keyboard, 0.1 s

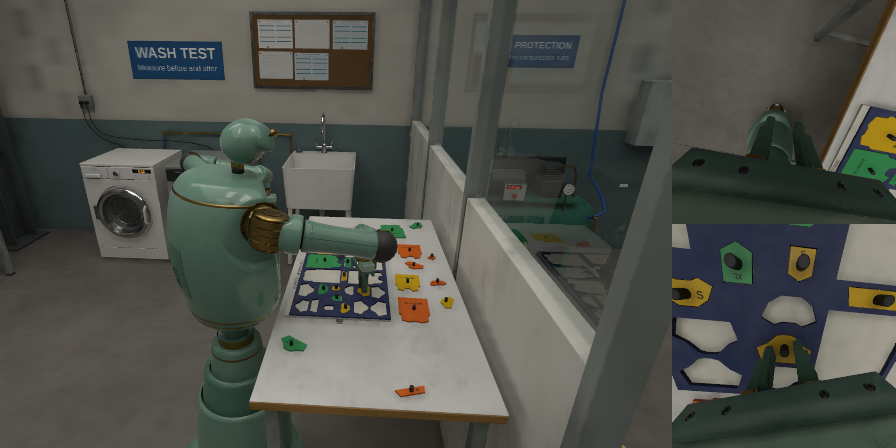R 108 806 1317, 1 100 0, -26 0 97, 26. L -315 702 1709, -1 100 1, 100 1 -7, 26. Base. Camera 827, 0 39 92, 100 -1 0

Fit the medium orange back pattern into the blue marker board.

R> r6
